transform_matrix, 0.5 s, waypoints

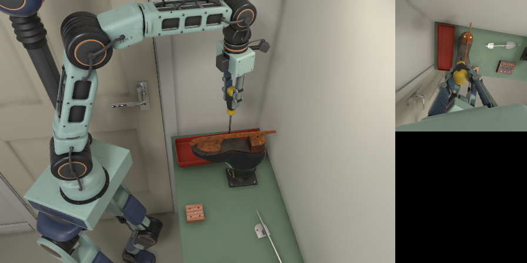R 393 323 1209, 2 1 -100, 78 -63 1, 32. Base. Camera 542 -382 1891, -22 61 -76, 94 34 0
matrix: 0.630 0.776 0.023 0.393 0.776 -0.631 0.008 0.323 0.021 0.013 -1.000 1.209; gripper: 0.032
base: 0.000 0.000 0.000

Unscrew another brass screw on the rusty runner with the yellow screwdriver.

matrix: 0.999 0.035 0.030 0.431 0.035 -0.999 0.009 0.337 0.030 -0.008 -1.000 1.209; gripper: 0.000
